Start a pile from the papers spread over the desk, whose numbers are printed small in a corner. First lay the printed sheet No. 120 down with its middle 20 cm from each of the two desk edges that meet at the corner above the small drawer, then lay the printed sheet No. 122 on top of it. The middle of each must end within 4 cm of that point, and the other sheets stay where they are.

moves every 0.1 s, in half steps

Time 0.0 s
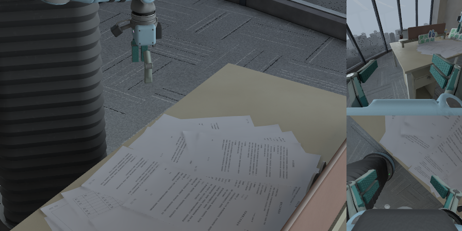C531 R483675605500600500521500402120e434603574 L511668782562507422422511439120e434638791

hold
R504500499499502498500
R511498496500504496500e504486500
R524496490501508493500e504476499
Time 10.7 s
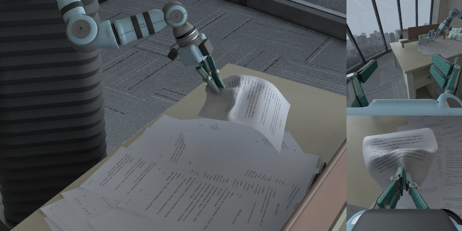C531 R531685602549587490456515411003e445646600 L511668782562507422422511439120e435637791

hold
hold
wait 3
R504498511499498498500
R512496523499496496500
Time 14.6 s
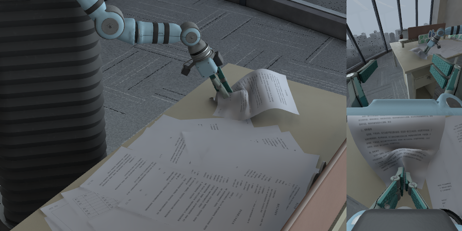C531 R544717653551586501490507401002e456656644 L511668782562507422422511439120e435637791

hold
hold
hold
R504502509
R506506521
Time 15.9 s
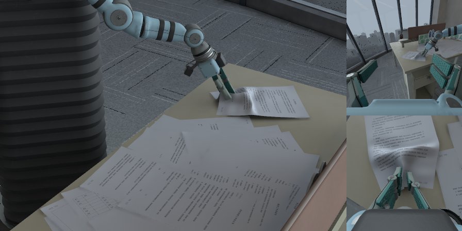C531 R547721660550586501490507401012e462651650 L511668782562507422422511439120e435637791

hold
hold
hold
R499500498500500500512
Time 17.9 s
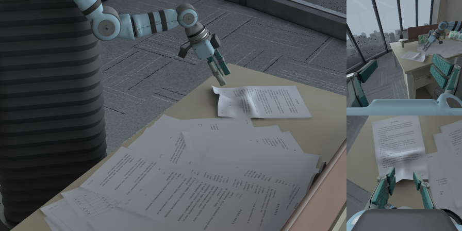C531 R542705658550587501490507401045e453658647 L511668782562507422422511439120e435637791

R483498436500506500500
R479496416500508500500
R474494403500510500500
R470494393500510500500
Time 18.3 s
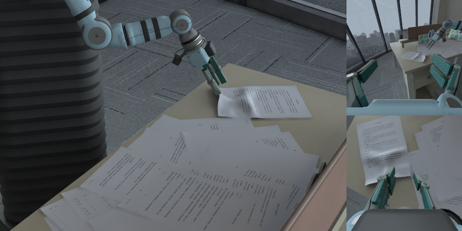C531 R536703639550586498483507402045e449660634 L511668782562507422422511439120e435637791

R471496395500510500503
R469498396498510501503
R465500396498510501504
R461502397500510500500
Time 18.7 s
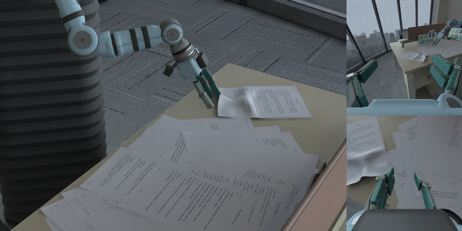C531 R529703617550586494477507403050e442658616 L511668782562507422422511439120e435637791

R459506398500510500505
R456508401499510503500
R453510405499510503505
R449514406498510501500
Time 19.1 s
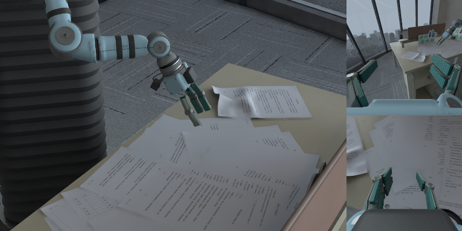C531 R520705597549586491470507405060e433650598 L511668782562507422422511439120e435637791

R448516407498510501507
R444518408500510500500
R443520411500510500508
R442520409498510501500
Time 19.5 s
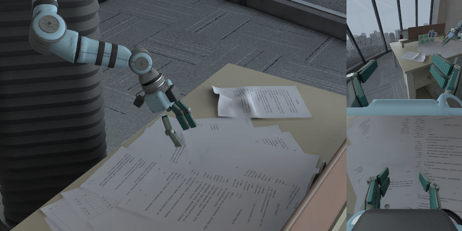C531 R508709578549586488463508407075e424640586 L511668782562507422422511439120e435637791

R442520409498510501507
R443520413498508501500
R444520415498508501505
R449518421498510501500
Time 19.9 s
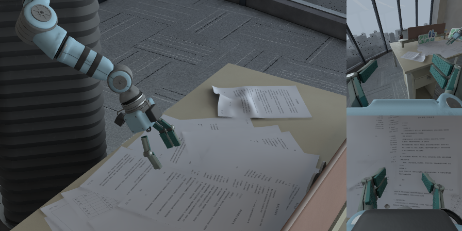C531 R496713560549586485458508410086e419631580 L511668782562507422422511439120e435637791

R458514433498508501500
R471510454499506503500
R482506471
R492504486498502501500
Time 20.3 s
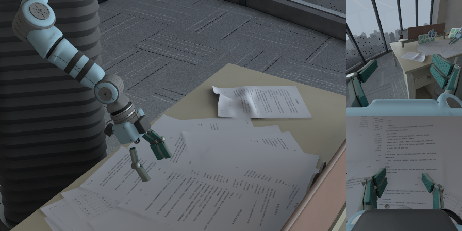C531 R491715551548586483455507411086e418629579 L511668782562507422422511439120e435637791

hold
hold
hold
R498502501500502500500
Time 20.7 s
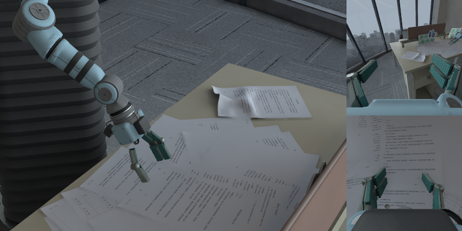C531 R491715551547586482454507411086e418630579 L511668782562507422422511439120e435637791

R496506501501506502492
R492512501501514502500
R490516502503520501485
R488520503503522501500
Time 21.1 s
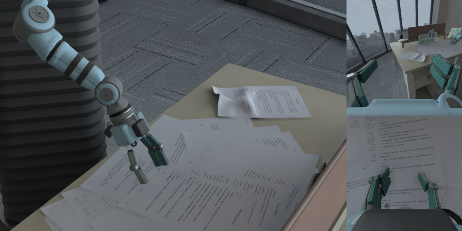C531 R489718551544587478445507417069e418632580 L511668782562507422422511439120e435637791

R487524501501522502497
R491530499501518502500
R496532500
R498526501
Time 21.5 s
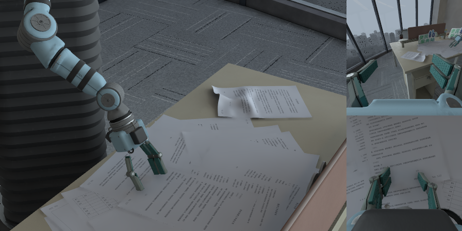C531 R487724551541588475437507423068e418638584 L511668782562507422422511439120e435637791

R500518500
R500510500
hold
hold
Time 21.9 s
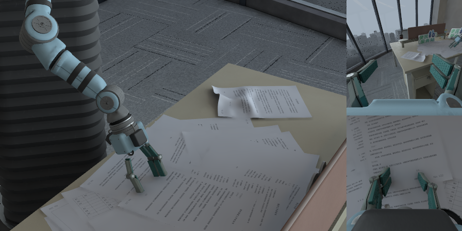C531 R487725551542587475437508423068e419640585 L511668782562507422422511439120e435637791

R500506500
hold
hold
hold
R499506498502502499495
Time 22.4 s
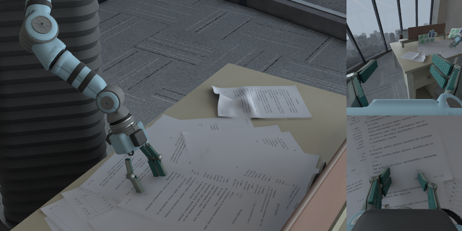C531 R487725551542587475437508423068e419640585 L511668782562507422422511439120e435637791

hold
R497504499502504499490
R497504499502504499500
R497506499504504499490
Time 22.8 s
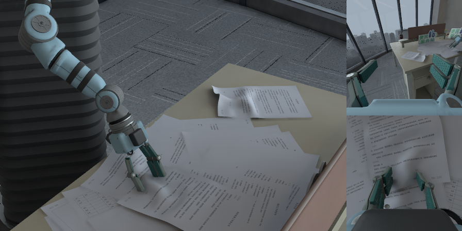C531 R487725551542587475435509424057e419639585 L511668782562507422422511438120e435637791

R499506498504506499500
R499506498504506499490
hold
hold
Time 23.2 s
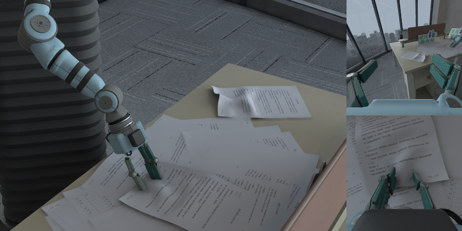C531 R487725551542587474433511427042e418639585 L511668782562507422422511439120e435637791

hold
hold
hold
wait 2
R501506502504506499496
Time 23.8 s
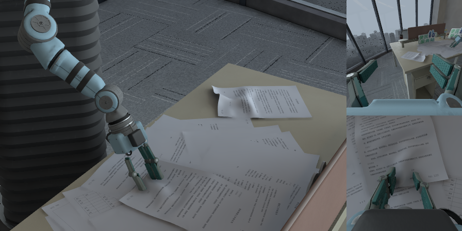C531 R487725551542587474432511427042e418639585 L511668782562507422422511439120e435637791

R500506500507510497490
R500506500511514496490
R500508500511516496490
R500508500507512497490
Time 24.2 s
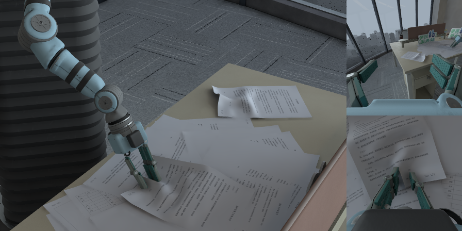C531 R487724550542587475426517435025e419639585 L511668782562507422422511439120e435637791

R500508500504506499491
hold
R498508501502500499490
R498506501503500501490
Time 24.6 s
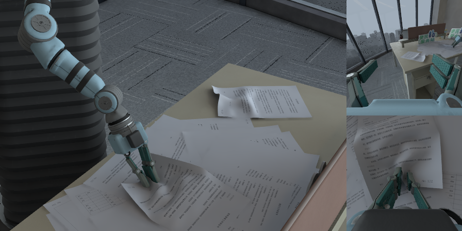C531 R487725551543587475426518436013e418639585 L511668782562507422422511438120e435637791

R497502499501500502493
R497498499501500502495
R498492501
R500488500
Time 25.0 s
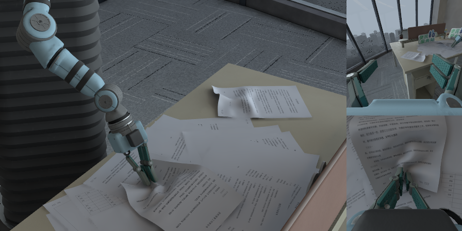C531 R487724551542587475426518436005e418638584 L511668782562507422422511439120e435637791

R500486500
R503482501
R507474501501500502490
R517454504
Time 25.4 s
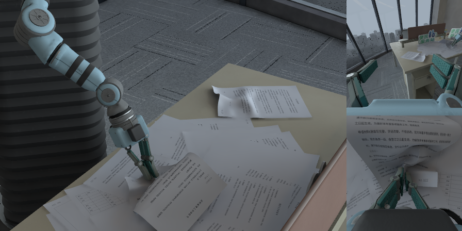C531 R488719551541588475425517436001e418634581 L511668782562507422422511439120e435637791

R525438507501498504500
R539426512500496504500
R553422515500494504500
R567420521501494502500
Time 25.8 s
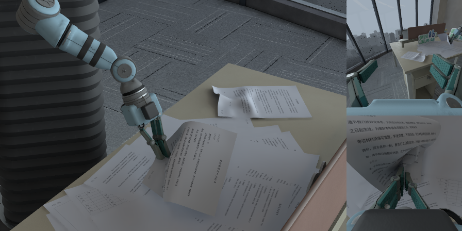C531 R497703553540589476427515434001e422622576 L511668782562507422422511439120e435637791

R572422525501492502500
R575422530500490500500
R572424536498488501500
R564432537497490499500
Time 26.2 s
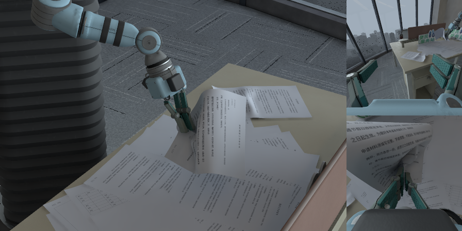C531 R511687560540589478431513429001e430620576 L511668782562507422422511438120e435637791

R554444532499492496500
R539462523499492496500
R525476514
R512488508
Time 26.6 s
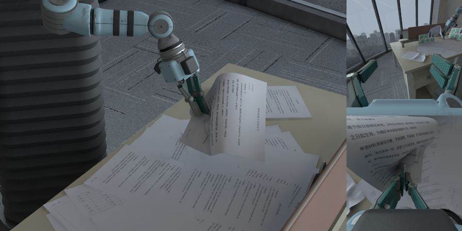C531 R519680564542588479434513426001e435623579 L511668782562507422422511438120e435637791

hold
R500500500
hold
R500500500
